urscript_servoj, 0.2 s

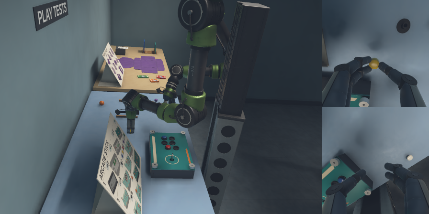R joints -2 -47 128 40 -70 101, 190 -151 141, 0 1 -100, -34 -94 -1, 42, tips 0 -30 145, 12 29 146, -12 29 147. L joints -32 -9 94 31 -58 126, 370 -14 69, 1 0 -100, 26 -97 0, 14, tips 0 15 144, 12 -17 146, -12 -15 146. Torso joints 844. Base. Camera 81 1106 820, 10 -88 -46, -98 -16 8
servoj([-0.0311, -0.8171, 2.2421, 0.6957, -1.2172, 1.7709]) # right
rq_move(171) # right
set_thumb([0.000, -0.030, 0.145]) # right
set_index([0.012, 0.029, 0.146]) # right
set_middle([-0.012, 0.029, 0.147]) # right
servoj([-0.5513, -0.1570, 1.6413, 0.5463, -1.0058, 2.1965]) # left
rq_move(227) # left
set_thumb([0.000, 0.015, 0.144]) # left
set_index([0.012, -0.017, 0.146]) # left
set_middle([-0.012, -0.015, 0.146]) # left
set_torso([0.844])
set_base([0.000, 0.000, 0.0000])

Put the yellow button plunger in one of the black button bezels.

set_thumb([0.000, -0.030, 0.146]) # right
set_middle([-0.012, 0.029, 0.146]) # right
servoj([-0.6150, -0.3129, 1.8686, 0.4933, -1.0389, 2.3054]) # left
rq_move(255) # left
set_thumb([0.000, 0.004, 0.140]) # left
set_index([0.012, -0.007, 0.143]) # left
set_middle([-0.012, -0.005, 0.142]) # left
